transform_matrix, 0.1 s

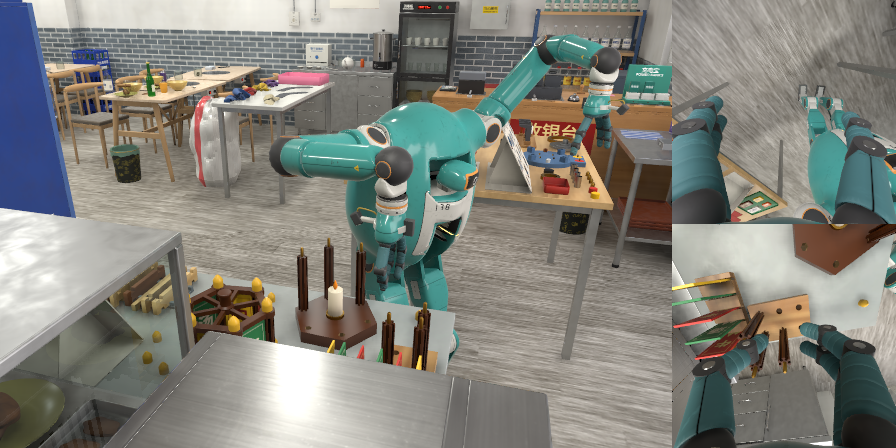R 430 -485 241, -2 1 -100, -53 85 2, 35, tips 0 -26 145, 12 26 147, -12 26 146. L 340 328 370, 0 0 -100, 0 -100 0, 126, tips 0 75 145, 12 -74 147, -12 -74 147. Base. Camera 1143 -1106 756, -76 52 -39, 57 82 0
right matrix: -0.850 -0.526 -0.021 0.430 -0.526 0.850 0.014 -0.485 0.010 0.023 -1.000 0.241; gripper: 0.035; thumb: 0.000 -0.026 0.145; index: 0.012 0.026 0.147; middle: -0.012 0.026 0.146
left matrix: 1.000 0.000 -0.001 0.340 0.000 -1.000 0.002 0.328 -0.001 -0.002 -1.000 0.370; gripper: 0.126; thumb: 0.000 0.075 0.145; index: 0.012 -0.074 0.147; middle: -0.012 -0.074 0.147
base: 0.000 0.000 0.000

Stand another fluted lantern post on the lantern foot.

right matrix: -0.811 -0.584 -0.007 0.469 -0.584 0.811 0.000 -0.515 0.006 0.004 -1.000 0.237
left matrix: 1.000 0.000 -0.002 0.340 0.000 -1.000 0.002 0.328 -0.002 -0.002 -1.000 0.370
